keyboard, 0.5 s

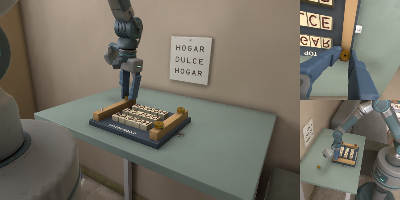R -88 253 793, -6 100 4, -74 -7 66, 26. Base. Camera 311, 1 32 95, 100 -2 0

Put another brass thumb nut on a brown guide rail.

> d12 w3 e58 x12
